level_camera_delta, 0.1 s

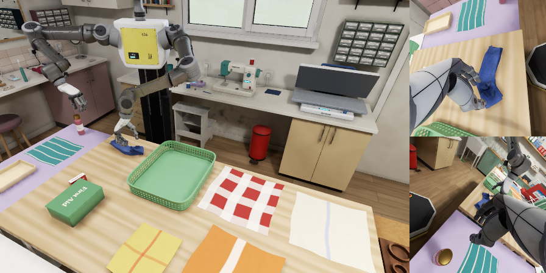R -715 626 1232, 1 100 0, 94 -1 -33, 37, tips 14 24 134, 25 77 135, 7 78 135, -11 78 131. L -377 711 1036, 39 92 8, 90 -40 18, 45, tips 14 -20 134, 25 -82 136, 7 -82 135, -11 -82 131. Base. Camera 1658, 1 55 83, 100 -2 0

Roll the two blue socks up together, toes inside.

R500500500500500500501t500500500i500500500m500500500r500500500 L514496494498500517499t500500500i500501500 B500500500
